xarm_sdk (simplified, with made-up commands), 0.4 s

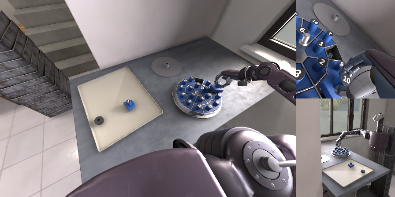R 317 -516 91, 0 -1 -100, 100 -2 0, 18, tips 13 24 105, 20 54 106, 5 55 105, -8 35 50, -18 34 45. Base. Head -20 57. Camera 115 -27 507, 51 -18 -84, -34 -94 0
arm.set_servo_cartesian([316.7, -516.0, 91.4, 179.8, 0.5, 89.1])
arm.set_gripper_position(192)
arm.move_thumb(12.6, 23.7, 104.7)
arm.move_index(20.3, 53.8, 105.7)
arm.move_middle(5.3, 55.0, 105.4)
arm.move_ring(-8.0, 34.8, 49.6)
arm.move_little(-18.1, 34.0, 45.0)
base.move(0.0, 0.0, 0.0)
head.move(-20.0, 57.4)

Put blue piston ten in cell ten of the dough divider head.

arm.set_servo_cartesian([316.3, -515.9, 72.6, 179.3, 0.8, 89.6])
arm.set_gripper_position(34)
arm.move_thumb(12.9, 31.1, 103.1)
arm.move_index(19.2, 50.3, 104.9)
arm.move_middle(5.2, 52.4, 104.4)
arm.move_ring(-8.0, 34.9, 49.6)
arm.move_little(-17.9, 34.0, 44.9)
base.move(0.0, 0.2, 0.0)
